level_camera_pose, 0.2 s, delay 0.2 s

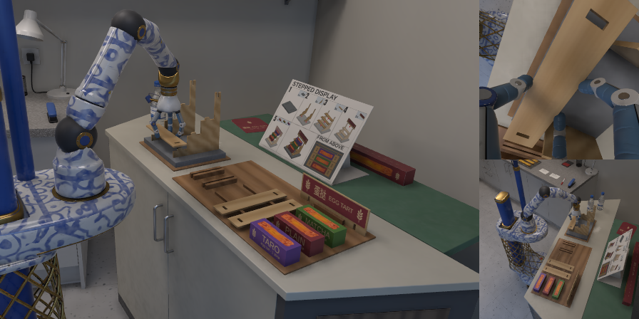R -232 589 1599, 0 100 1, 83 0 56, 63, tips 0 -46 146, 30 19 147, -31 19 147. Base. Camera 675, 2 39 92, 100 -6 0
R442647650500600501583500556063t500500500i500500500m500500500 B500500500

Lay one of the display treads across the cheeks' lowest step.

R443649650500600502583499556048t500514498i495491498m504492498
